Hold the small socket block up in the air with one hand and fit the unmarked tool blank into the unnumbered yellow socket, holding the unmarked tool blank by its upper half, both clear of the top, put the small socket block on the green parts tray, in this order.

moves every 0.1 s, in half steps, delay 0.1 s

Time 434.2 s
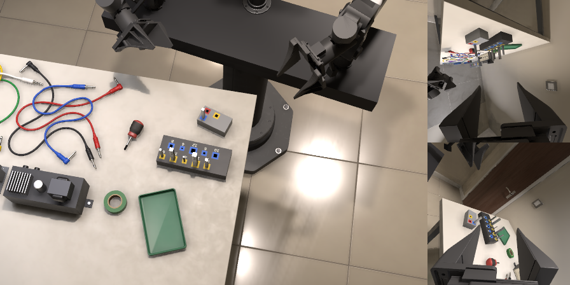C569 R457818437559515421445435447075 L539820412418525449552498415075

hold
R502500498495498509500 L491506495499506494500
R503500494488494520500 L478516486500514484500
R504496485480488535500 L461526476501526472500
R506494479472482550500 L446530468498540464500
R507494475466478556500 L435532463498550464500
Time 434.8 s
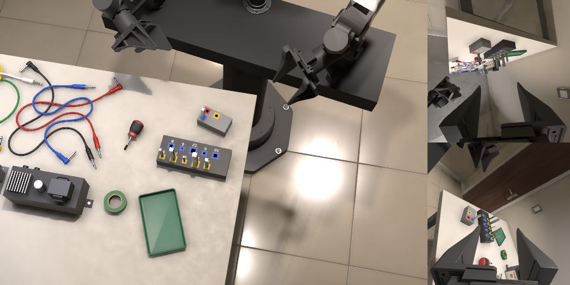C569 R458818436561517423460422451075 L534825409417538460541493409075

R507498475464476557500 L433538464500556468500
R507498477464476557500 L436548469505558471500
R507498477462474557500 L439554475507562473500
R509496477462472555500 L441558479510562481500
R509498477462470555500 L442562483514564486500
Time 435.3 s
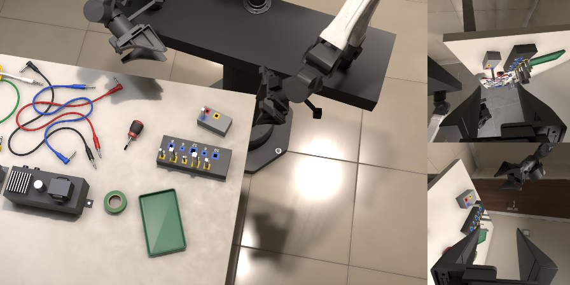C569 R460818431567524430511403477075 L518836401419559500491489401075

R509498477462470553500 L449560492515556494500
R509498477462470551500 L455554497516546498500
R509498477462468549500 L468544504512530501500
R507496477460466549500 L475536507508516499500
R506498481470474538500 L485524508504506500500
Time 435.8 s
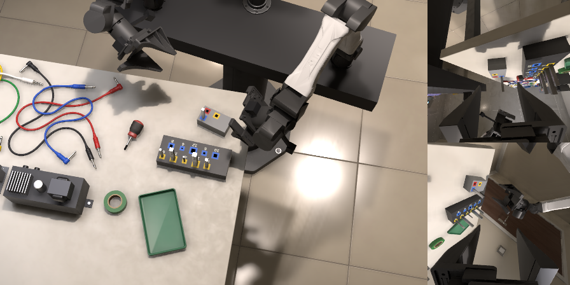C569 R462817426572533439553417518075 L508849398428560535455498411075

R503498490484486520500
hold
hold
R502500496500498502500 L494506501
R501500492493492509500 L487522508
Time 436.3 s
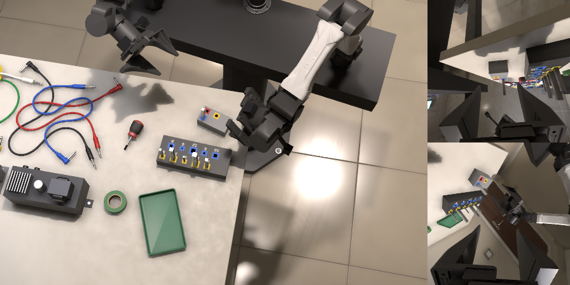C569 R462817424573535442560427531075 L507851399429560537454499411075

R503498490484486518500 L478540515502500500500
R506496485475478529500 L471554524
R508496483468470536500 L469558526
R508498479466466536500 L469554524
R508500481464464537500 L472548521
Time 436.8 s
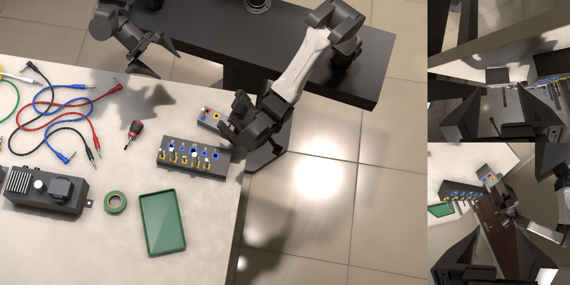C569 R464816421576540448566452558075 L499860403428559537454499411075

R508500481464464537500 L478538517
R506498481466464532500 L486530516502500498463
R504498485478476521500 L493522511
hold
R502500498498498504500
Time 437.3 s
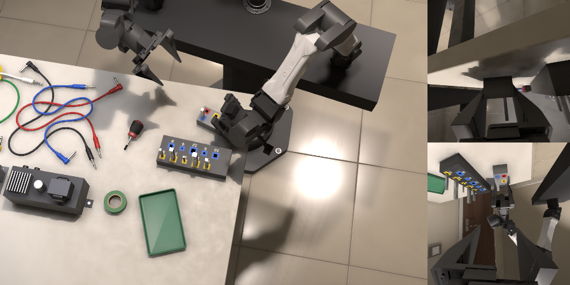C569 R465816418577545456557480580075 L495864405428559537454499411049

hold
hold
hold
R502494486498494502491 L490468499498498504500
R506492469496488502483 L481424494497496510500
R508488451492482503500 L479388490493494513500
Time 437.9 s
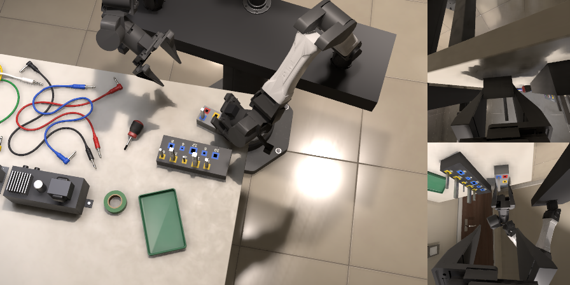C569 R465816416578546457556482581062 L495863405428558537455500411049

R513488442492476503491 L476368485492492515500
R519490439490474503500 L475362475490490515500
R526492445490476503491 L480366468492488515500
R533494454492478503500 L484378468493490513500
R536496463494482501491 L488396463495492513500
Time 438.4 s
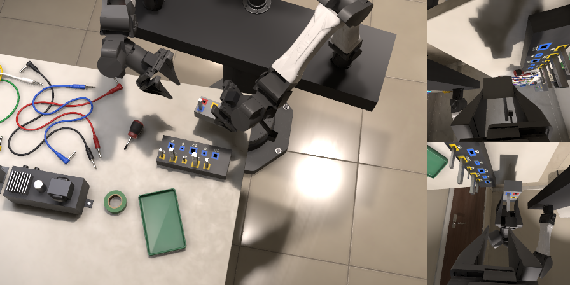C569 R468813403583547468541490591040 L494841402424558529464498407049

R533500476494484501500 L487420459495494511500
R527504487496488500500 L487440457495496511500
R517502492 L484456470
hold
R506500497 L487478491
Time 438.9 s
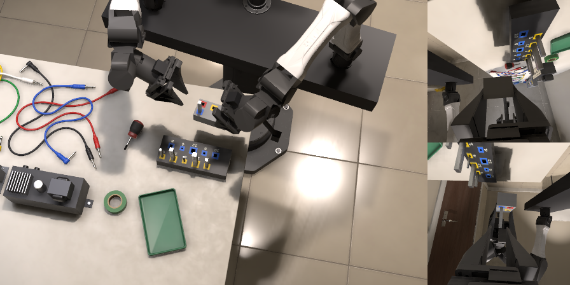C569 R474813399584547474533494594031 L494831395422558524469498405049

hold
R508502497
R520506496500500502500
R535512492500500504500
R545520491501500508500
R547526490503500508500
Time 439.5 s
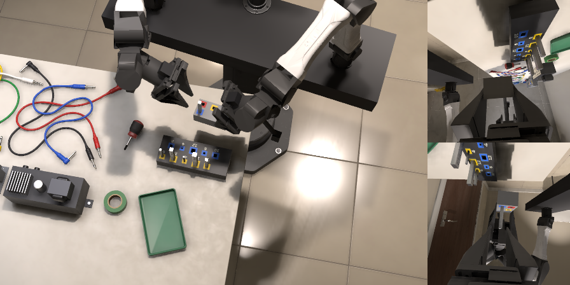C569 R478814397584548474533495594031 L495831395422558524469498405049

R543528489503500508500
R537528490503500506491
R527526493505502505500
R519524494
R510520497502500504500
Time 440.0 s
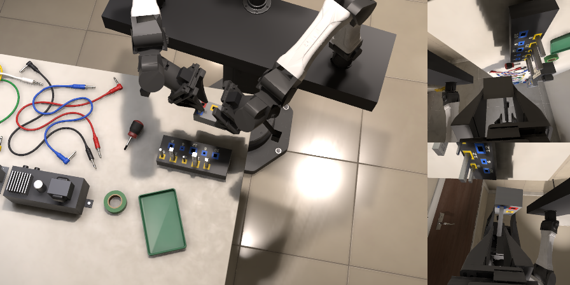C569 R486817395581552473533496594022 L495831395422558524469498405049

hold
hold
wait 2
R498514504504500500500
R495516507506500499478
hold
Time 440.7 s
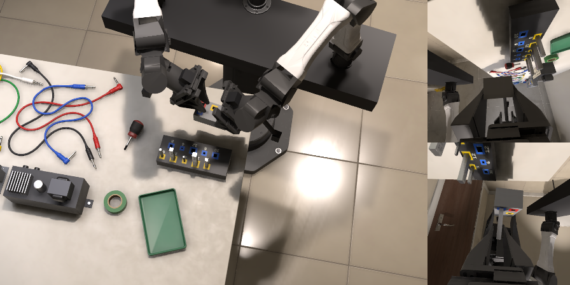C569 R487819395581552474534495594022 L495831395422558524469498405049

hold
hold
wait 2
R498496500
R498484496502500498500
R497470494500500498500
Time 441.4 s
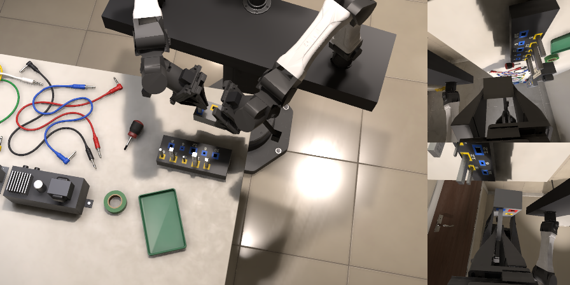C569 R486818395581553474533495594007 L495831395422558525468498405049

R497462494
R495460495
R500460496500500498500
R516466502501500492500
R535472508504500483500
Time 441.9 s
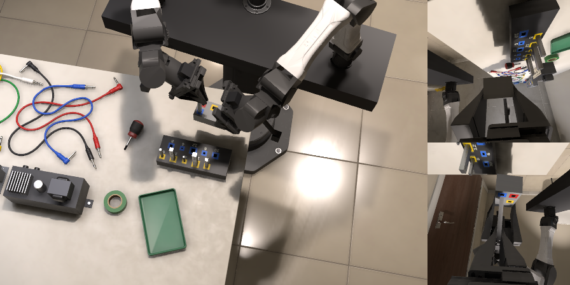C569 R487810395582552474533494594007 L495831395422558525468498405049

R546484513504498481500
R549492520502496484500
R536496516501498490500
R519496508
R508494503
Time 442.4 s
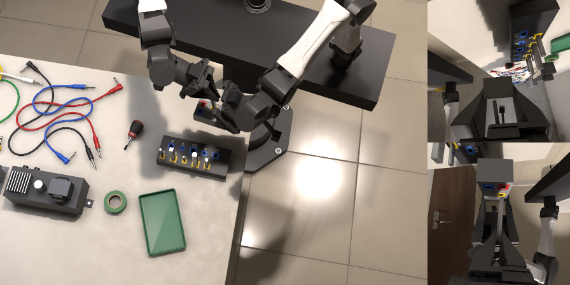C569 R495811397586545477533486593007 L495831395422558525468498405049

R504492503
hold
hold
R506500501498496500500
R504510500500494502500
R495512495502498504500
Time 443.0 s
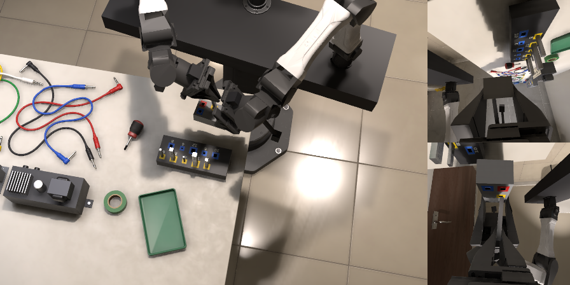C569 R495812398586545477532486594007 L495831395422558525468498405049

R484510488502502504500
R482512486501504506500
R480514486499506508500
R485510490497504512500
R489508495494504517500
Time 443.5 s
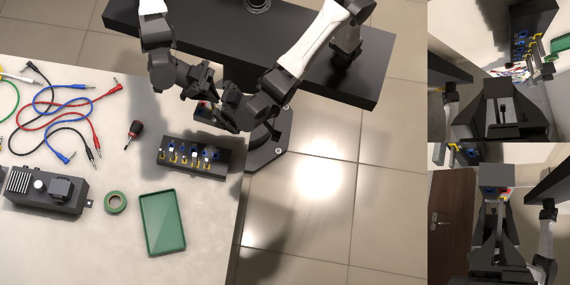C569 R494813397585547477532487594007 L494831395422558524468498405049

R496512500494504519500
R497514504496502517500 L487480493499502508500
R495510505
R493504505497502508500
hold
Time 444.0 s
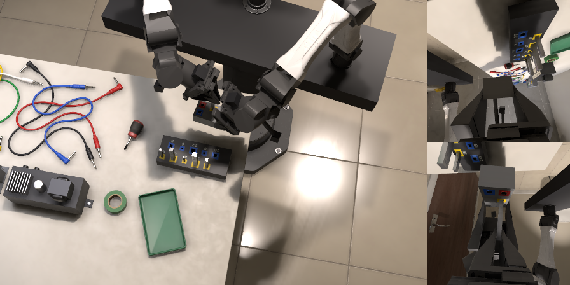C569 R495814397582553477533491594007 L494831395422558524469498405049

R490502503
R492502503
R498504504495500505500
R504508503491500505500
R504514502
R502516500
